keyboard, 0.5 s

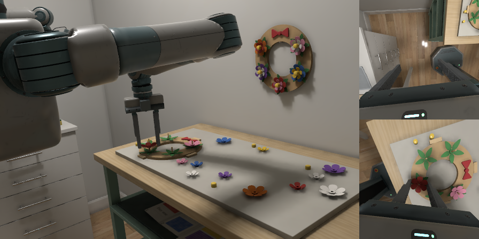R -140 342 1109, 0 100 0, 98 0 22, 54. L -522 127 1357, 0 100 0, 67 0 -74, 128. Base. Camera 401, -2 23 97, 100 9 0

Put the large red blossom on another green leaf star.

R> f10 z10
